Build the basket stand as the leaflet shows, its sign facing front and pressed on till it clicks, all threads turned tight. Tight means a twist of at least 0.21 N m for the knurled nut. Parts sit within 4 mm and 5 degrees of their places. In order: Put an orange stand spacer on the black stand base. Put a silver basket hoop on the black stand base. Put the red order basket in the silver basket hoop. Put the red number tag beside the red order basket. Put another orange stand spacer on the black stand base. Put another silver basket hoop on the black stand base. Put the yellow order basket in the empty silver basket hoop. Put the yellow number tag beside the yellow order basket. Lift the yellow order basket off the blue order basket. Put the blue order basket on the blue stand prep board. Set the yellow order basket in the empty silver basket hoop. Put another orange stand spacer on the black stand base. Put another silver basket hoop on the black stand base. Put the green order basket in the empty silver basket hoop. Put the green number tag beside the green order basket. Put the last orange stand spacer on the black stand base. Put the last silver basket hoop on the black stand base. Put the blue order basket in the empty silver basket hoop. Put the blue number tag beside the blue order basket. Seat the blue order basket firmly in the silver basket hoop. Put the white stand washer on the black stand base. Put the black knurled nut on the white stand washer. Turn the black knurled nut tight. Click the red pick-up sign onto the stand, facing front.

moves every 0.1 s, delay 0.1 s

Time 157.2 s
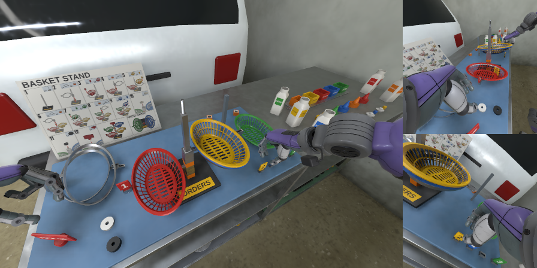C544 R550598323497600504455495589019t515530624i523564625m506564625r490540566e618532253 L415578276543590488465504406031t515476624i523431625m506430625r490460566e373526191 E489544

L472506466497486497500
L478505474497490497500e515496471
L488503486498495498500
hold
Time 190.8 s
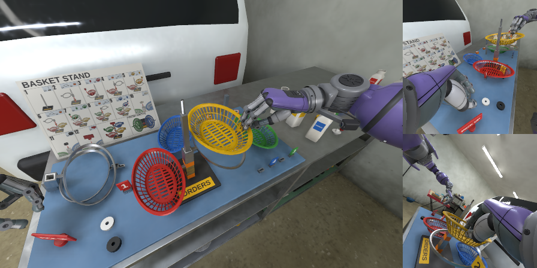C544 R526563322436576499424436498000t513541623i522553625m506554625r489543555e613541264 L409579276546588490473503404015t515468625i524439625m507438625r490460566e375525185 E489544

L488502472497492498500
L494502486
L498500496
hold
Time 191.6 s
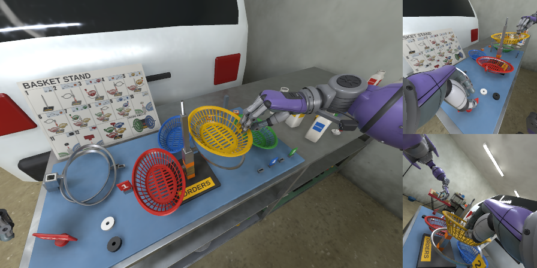C544 R526565322438579498421438499000t514541623i521553624m509553625r489543555e613541265 L403581263549587492484500401015t515468625i524439625m507438625r490460566e382522172 E489544

R497519503495499485500
R497520503495499484500
R497519502495500483500t504525488i499487494m496486492
R497516501497500483500
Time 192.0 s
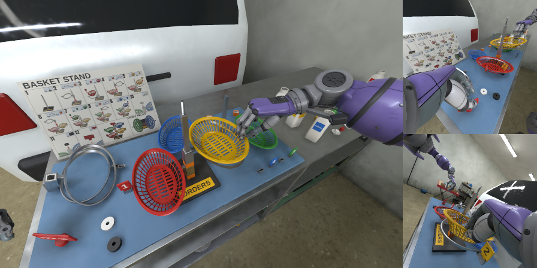C544 R525574323457590491410457502000t514540623i521552624m509553624r489543555e610543270 L403581263549587492484500401015t515468625i524439625m507438625r490460566e382522172 E489544

R497513501499500483500
R496510500501500482500t503528487i498490496
R496508500502500483500
R497506500501500486500i498493497
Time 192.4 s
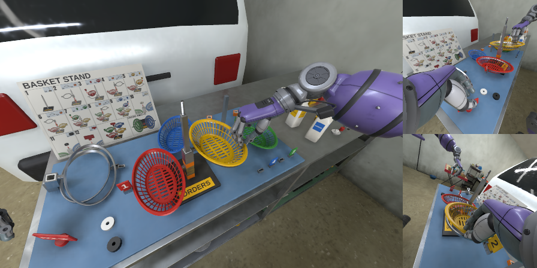C544 R525579324482598490402482503000t515537624i524550624m509552624r489543555e606542275 L403581263549587492484500401015t515468625i524439625m507438625r490460566e381522172 E489544

R498504499501500490500
hold
R499502499500499498500
Rt505532485i498495498m496488494
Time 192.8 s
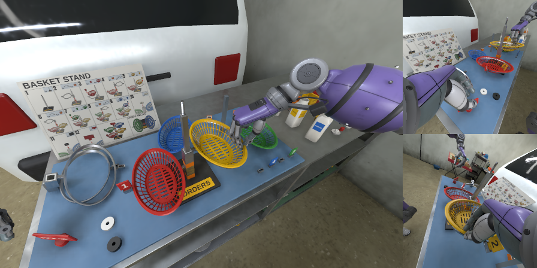C544 R525581324493599491400493503000t514536625i524549624m509552623r489543555e604542278 L403581263549587492484500401015t515468625i524439625m507438625r490460566e381522173 E489544

hold
hold
Rm503489495
hold
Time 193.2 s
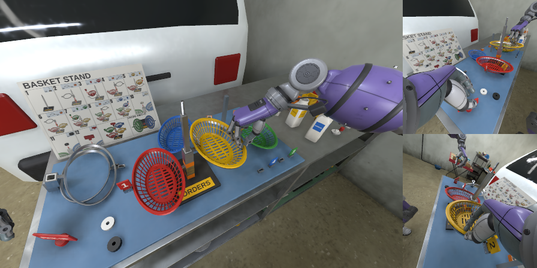C544 R525581323493599491400493502001t513536625i523549624m501554624r489543555e604542279 L403581263549587492484500401015t515468625i524439625m507438625r490460566e381522173 E489544

hold
Rt504533484m501488494
hold
hold
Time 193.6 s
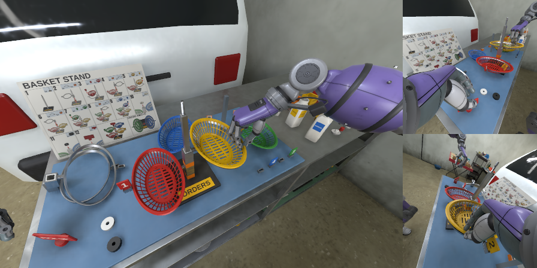C544 R525581324493599491400493502000t515537625i523550624m506554624r489543555e604542279 L403581263549587492484500401015t515468625i524439625m507438625r490460566e381522173 E489544

Rt504532485m498487494
R499500500t503526489i499495498m498490495
Rt501510497i500498499m500496498
Rt501500500i500501500m501500500
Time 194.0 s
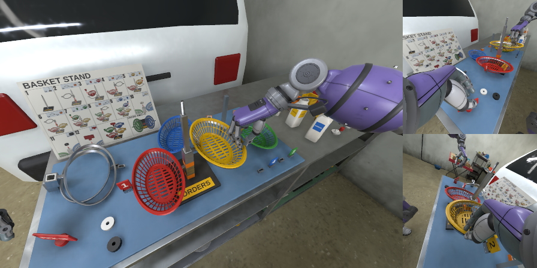C544 R525581324493599491400493502001t514537625i523550624m505554624r489543555e604542279 L403581263549587492484500401015t515468625i524439625m507438625r490460566e381522173 E489544

Rt501499500i500502500m501501500
Rt500499499i500502500m501503500
Rt500499499i500503500m501504500
Rt500496499i500506500m501506500r500499501
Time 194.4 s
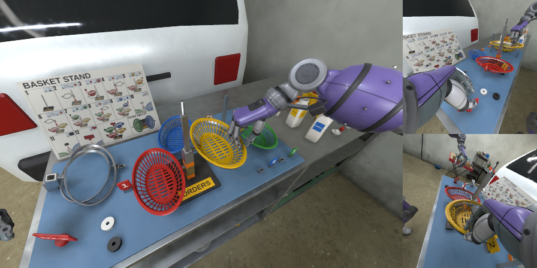C544 R525581324494599491400494502005t514534625i523552624m507555624r489543555e603542279 L403581263549587492484500401015t515468625i524439625m507438625r490460566e382522172 E489544

Rt501491500i500514501m500511501r500499505
Rt501491500i501514501m499510501r501497506
Rt501494500m499508501r501497507
Rt500498500i500504501r500499505
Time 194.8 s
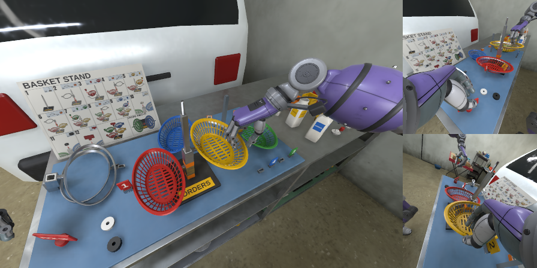C544 R525581324494599491400494502025t515526624i524566625m507566625r490541561e603542279 L403581263549587492484500401015t515468625i524439625m507438625r490460566e382522172 E489544

Rr500500504
Rt500501500
Rr500500502
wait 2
R501492501
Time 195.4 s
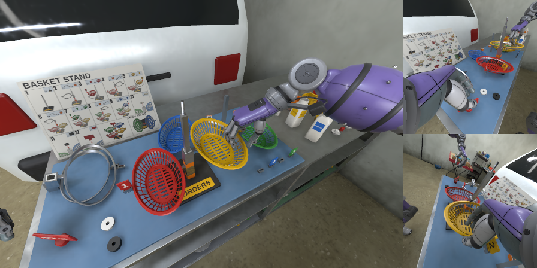C544 R525581324494599491400494502028t515525624i523568626m507568625r490540566e603542279 L403581263549587492484500401015t515468625i524439625m507438625r490460566e382522172 E489544

R502485501500501500500
R504481499499503500500
R506481496498505499500
R510488490496509499500
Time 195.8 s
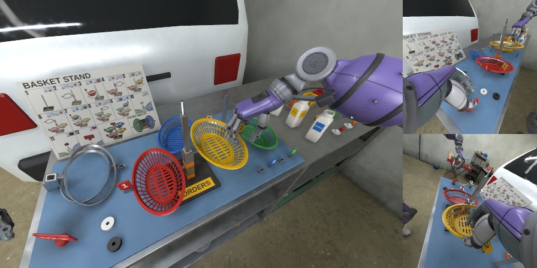C544 R526574323494599490400494505028t515525624i523568626m507568625r490540566e604540279 L403581263549587492484500401015t515468625i524439625m507438625r490460566e382522172 E489544

R514497484495514499500
R517503481494517498500
R518505480493517498500
R517506480493517498500
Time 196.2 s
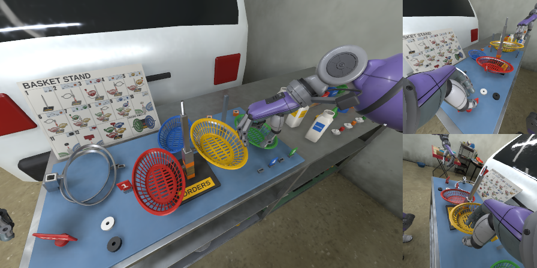C544 R532573316493599484404498527028t515525624i523568626m507568625r490540566e610537270 L403581263549587492484500401015t515468625i524439625m507438625r490460566e381522173 E489544

R518506480493518499500
R518506480493518499500
R518506479493518498500
R517507479493516499500
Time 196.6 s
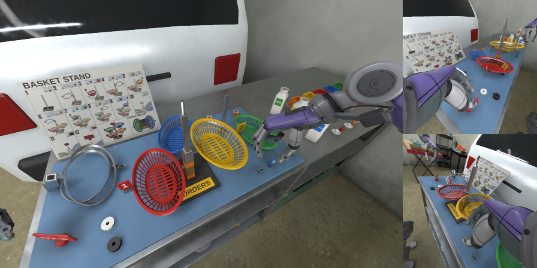C544 R539575308490597477413503549028t515525624i523568626m507568625r490540566e617531256 L403581263549587492484500401015t515468625i524439625m507438625r490460566e382522172 E489544

R518507479493516500500e509488466
R520508477494515501500e507486461
R522508474495513504500e505484455
R524509472497511507500
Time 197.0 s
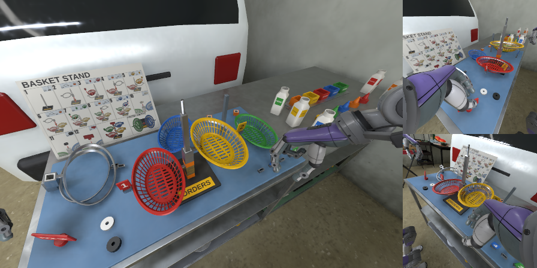C544 R548578297483594470429509570028t515525624i523568626m507568625r490540566e621525241 L403580263549587492484500401015t515468625i524439625m507438625r490460566e382522172 E489544

R525511470498510509500
R526512467498508511500
R528513465499506514500
R529514464501504516500
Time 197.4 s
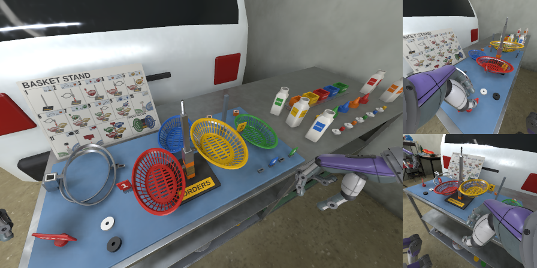C544 R558583283464589471439501579028t515525624i523568626m507568625r490540566e620517218 L403580263549587492484500401015t515468625i524439625m507438625r490460566e382522172 E489544

R531516463502503518500e487519451 L500500500
R531517461502503519500e485526455
R528516462502502518500e486523466
R522512469502501514500
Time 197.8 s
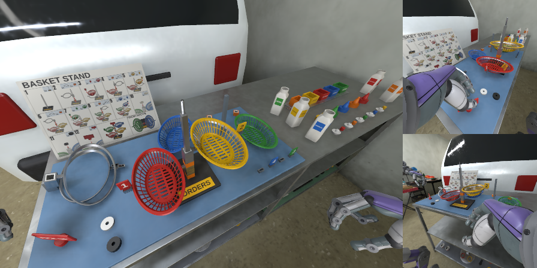C544 R570589266440576477446482582028t515525624i523568626m507568625r490540566e614524196 L403580263549587492484500401015t515468625i524439625m507438625r490460566e382522172 E489544

R516509478501501510500
R509505489500500505500
R503502497
hold
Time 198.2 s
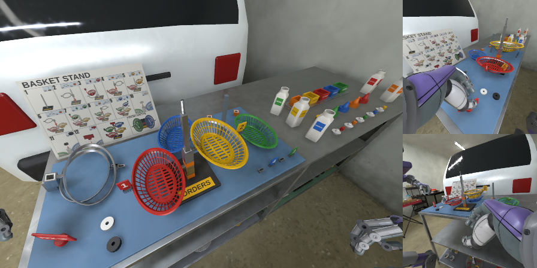C544 R576592259430568480450473583028t515525624i523568626m507568625r490540566e610530189 L403580263549587492484500401015t515468625i524439625m507438625r490460566e382522172 E489544

hold
B500500501
B500498508
B500495520
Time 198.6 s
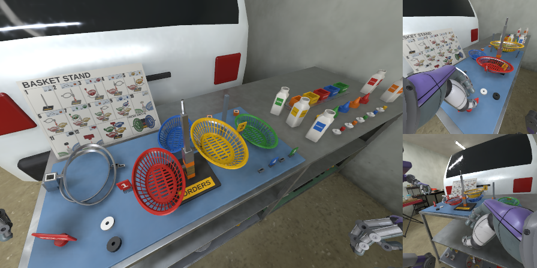C544 R576592258430568479450474583028t515525624i523568626m507568625r490540566e610530189 L403580263549587492484500401015t515468625i524439625m507438625r490460566e382522172 E489544

B501491535
B501487548
B501485558
B501483567
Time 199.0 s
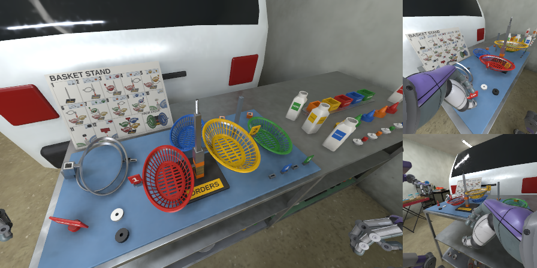C544 R576592259430569479450474583028t515525624i523568626m507568625r490540566e609530187 L403580263549587492484500401015t515468625i524439625m507438625r490460566e380522175 E489544

B502482571
B502481573
B502482570
B501483566
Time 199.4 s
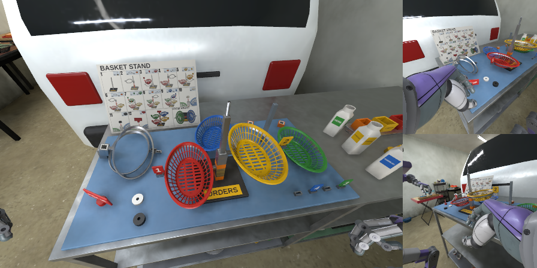C544 R576592259430568479450474582028t515525624i523568626m507568625r490540566e609530186 L403580263549587492484500401015t515468625i524439625m507438625r490460566e380522175 E489544

B501485557
B501488546
B501491535
B500495521
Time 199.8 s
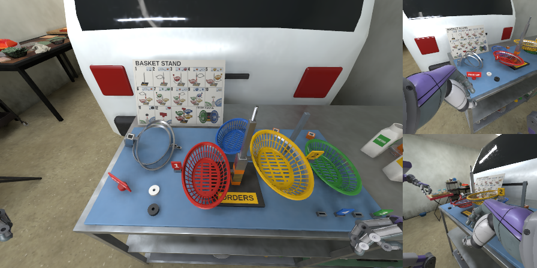C544 R576592258430568479450474582028t515525624i523568626m507568625r490540566e610530188 L403580263549587492484500401015t515468625i524439625m507438625r490460566e381522174 E489544

hold
hold
hold
hold
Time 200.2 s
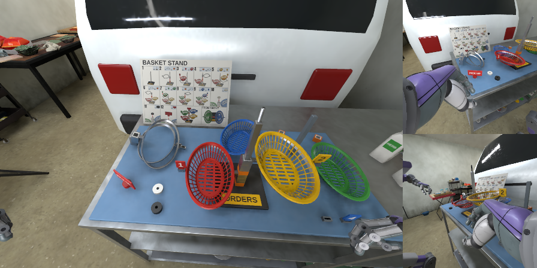C544 R576592259430569479450474582028t515525624i523568626m507568625r490540566e611530189 L403580263549587492484500401015t515468625i524439625m507438625r490460566e382522172 E489544

hold
hold
hold
R493492505501496499500t500496500i500504500m500504500
R485483511503492499500t500493500i500507500m500506500
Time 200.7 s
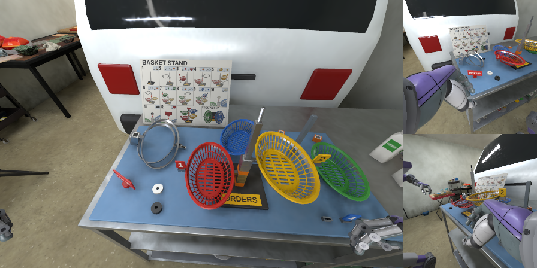C544 R576592259430569479450474583028t515525624i523568626m507568625r490540566e610530189 L403580263549587492484500401015t515468625i524439625m507438625r490460566e382522172 E489544

R477473517504488498500
R472466521505484497500
R469463523505483497500
R468462523505483498500
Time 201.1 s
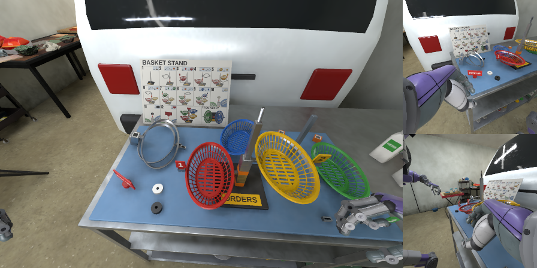C544 R567581265437572471435472570040t515519624i523574626m507574625r490540566e614527197 L403580263549587492484500401015t515468625i524439625m507438625r490460566e382522172 E489544

R467461524506482498500
R467462523506483498500
R467462523505483498500
R467462523505483498500
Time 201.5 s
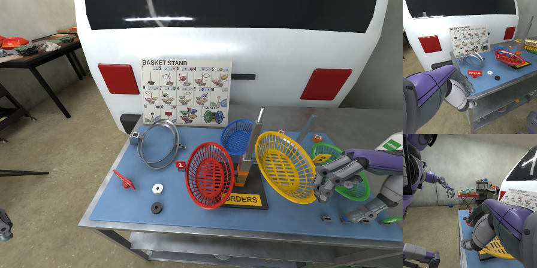C544 R553564275450578462418470548041t515519624i523575626m507574625r490540566e620527215 L403580263549587492484500401015t515468625i524439625m507438625r490460566e382522172 E489544

R467462524506483498500
R468462523506483498500
R467461522505482498500
R467463522505483498500
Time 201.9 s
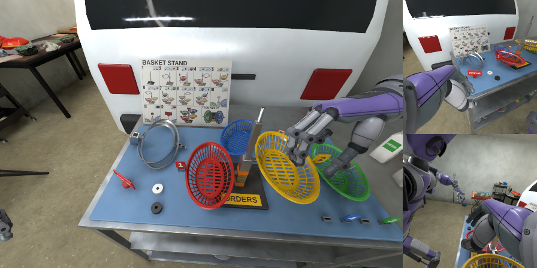C544 R540548285464583457407471522041t515519624i523575626m507574625r490540566e621528243 L403580263549587492484500401015t515468625i524439625m507438625r490460566e382522172 E489544

R471466521505486497500
R475469519504488497500e473486550 Le500501500
R481474516502492497500
R487478514501497497500
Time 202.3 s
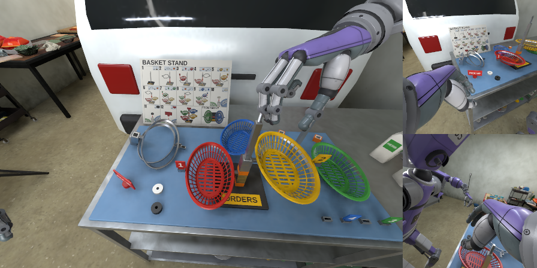C544 R528533294478587456403475498041t515519624i523575626m507574625r490540566e610524271 L403580263549587492484500401015t515468625i524439625m507438625r490460566e382522172 E489544

R494485512500502497500
R501490509499505496500
R507495507498509496500
R511499505497514496500
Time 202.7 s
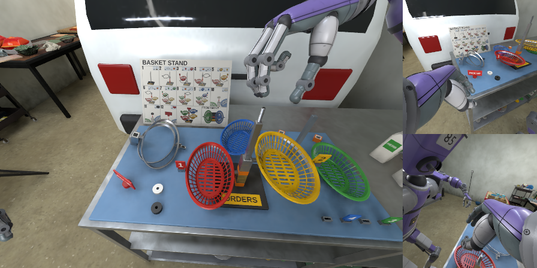C544 R524526299482588456402479498041t515519624i523575626m507574625r490540566e604520278 L403580263549587492484500401015t515468625i524439625m507438625r490460566e382522172 E489544

R515502503496517496500
R517504502496517496500
R518505503496518496500
R517504503496518495500
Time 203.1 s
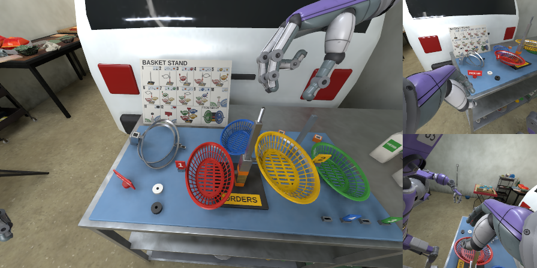C544 R529526301479587456403486519041t515519624i523575626m507574625r490540566e609521271 L403580263549587492484500401015t515468625i524439625m507438625r490460566e382522172 E489544

R517504502496517495500
R517504502496517496500
R517504502495518496500
R517504503495518496500
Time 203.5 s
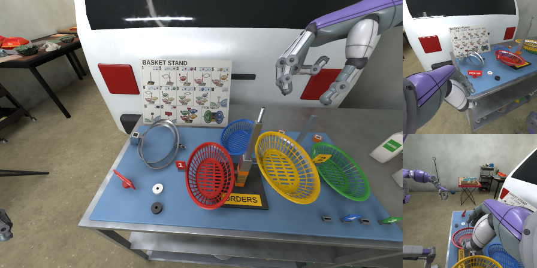C544 R537528302473586457411495545041t515519624i523575626m507574625r490540566e614523262 L403580263549587492484500401015t515468625i524439625m507438625r490460566e382522172 E489544

R517504503496517495500
R517504502496517495500
R517504502496517496500
R517503502496518496500
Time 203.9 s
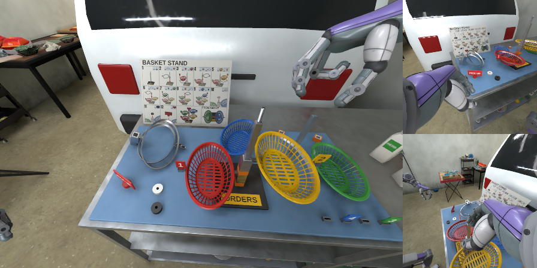C544 R545530304466585460429505570041t515519624i523575626m507574625r490540566e617524255 L403580263549587492484500401015t515468625i524439625m507438625r490460566e382522172 E489544

R517503502496518495500
R517504502495517495500
R517504502495517496500
R517504502496518495500
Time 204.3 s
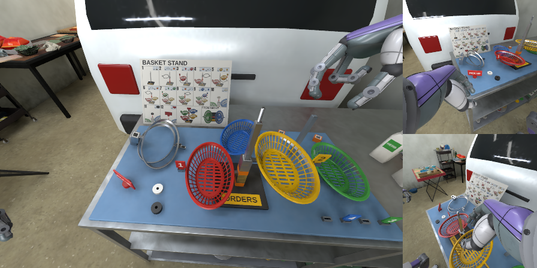C544 R552531305461585463451515586041t515519624i523575626m507574625r490540566e619526249 L403580263549587492484500401015t515468625i524439625m507438625r490460566e382522172 E489544

R517504502496518495500
R516504502496517496500
R517504502496517496500
R517504502495518495500
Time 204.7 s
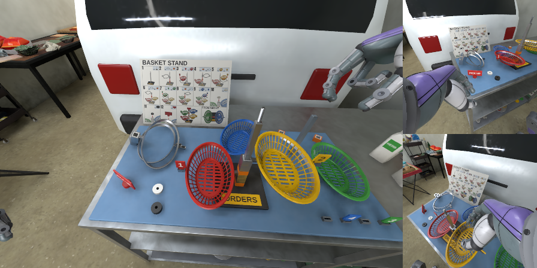C544 R560533306458585469477523595041t515519624i523575626m507574625r490540566e620527244 L403580263549587492484500401015t515468625i524439625m507438625r490460566e382522172 E489544

R516504502495518495500
R516504502496517495500e501502499
R517504502496517495500e501503500
R516503502496517496500
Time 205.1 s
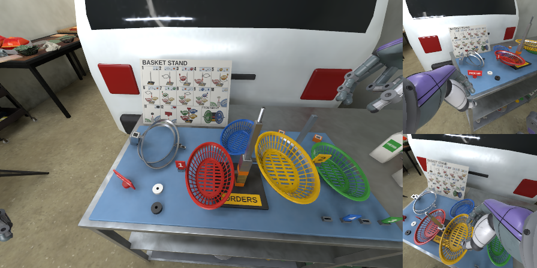C544 R566534307456586474501530596041t515519624i523575626m507574625r490540566e621527242 L403580263549587492484500401015t515468625i524439625m507438625r490460566e382522172 E489544

R515504503496518496500
R513506505496518495500
R510506510496517495500
R506507514497517496500
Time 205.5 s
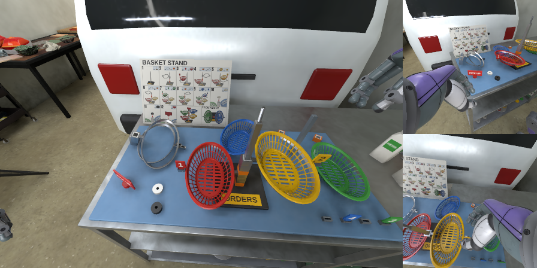C544 R574537309456588482532535588041t515519624i523575626m507574625r490540566e621527242 L403580263549587492484500401015t515468625i524439625m507438625r490460566e382522172 E489544

R503510519498518496500
R499512523499518495500
R495513529500518495500
R491515533501518495500
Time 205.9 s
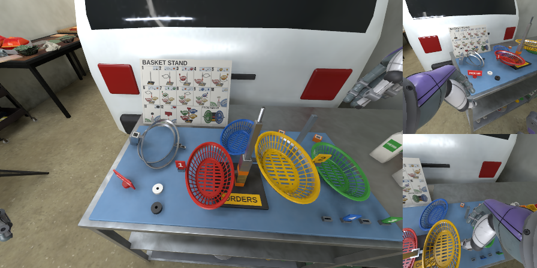C544 R575541317457590490556535575041t515519624i523575626m507574625r490540566e619526249 L403580263549587492484500401015t515468625i524439625m507438625r490460566e382522172 E489544

R488516535502518495500
R487516538502519495500e484495536
R486517539502518495500e481494536
R486517539502518495500e479495537
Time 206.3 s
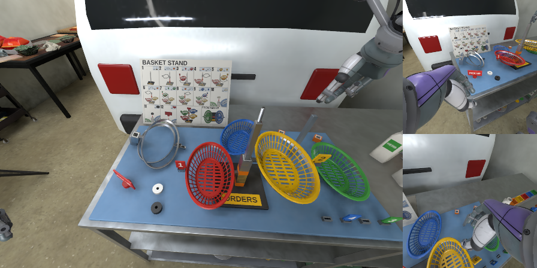C544 R572547331462593501575530559041t515519624i523575626m507574625r490540566e614524263 L403580263549587492484500401015t515468625i524439625m507438625r490460566e382522172 E489544

R485517539502518495500
R486517539502518495500
R486518539502518495500
R488519536503518495500
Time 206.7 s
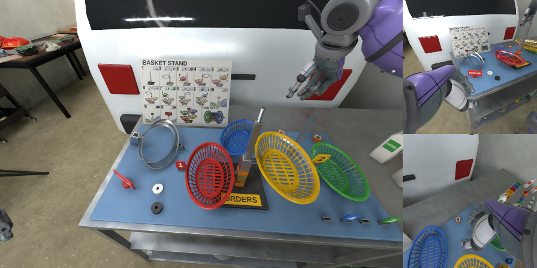C544 R565555351472595514592522534041t515519624i523575626m507574625r490540566e603523280 L403580263549587492484500401015t515468625i524439625m507438625r490460566e382522172 E489544

R492521531503519495500
R497523527502519495500e471504524
R502526520502518495500e477505517
R507528514503518495500
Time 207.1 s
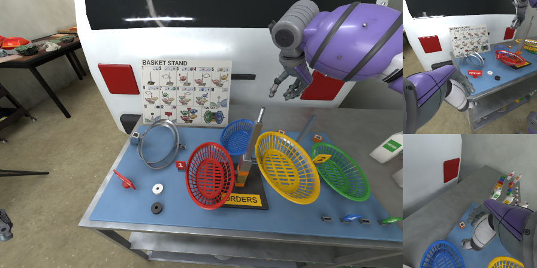C544 R562563363483596522598515511041t515519624i523575626m507574625r490540566e590525293 L403580263549587492484500401015t515468625i524439625m507438625r490460566e382522172 E489544

R512531508503518495500
R517535503502518495500
R521537498502517495500
R524538494503517495500
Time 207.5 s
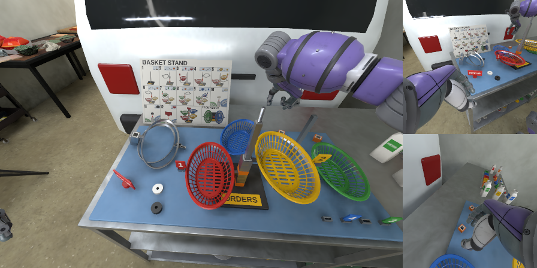C544 R568578369499596528598507480041t515519624i523575626m507574625r490540566e583530297 L403580263549587492484500401015t515468625i524439625m507438625r490460566e382522172 E489544

R525538492503518495500
R524536493502517495500e495514501
R514522496501510497500
hold
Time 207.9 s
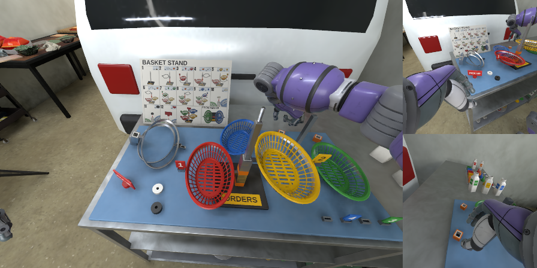C544 R579595366514594530589501455041t515519624i523575626m507574625r490540566e582538298 L403580263549587492484500401015t515468625i524439625m507438625r490460566e382522172 E489544

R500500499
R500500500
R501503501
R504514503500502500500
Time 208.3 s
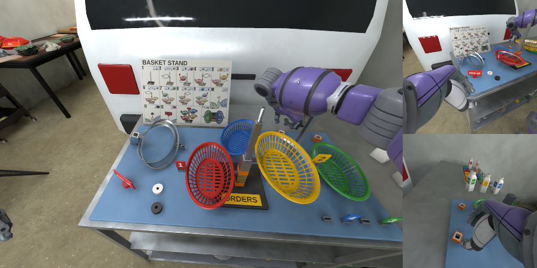C544 R581596366516594530588500453041t515519624i523575626m507574625r490540566e582539298 L403580263549587492484500401015t515468625i524439625m507438625r490460566e382522172 E489544

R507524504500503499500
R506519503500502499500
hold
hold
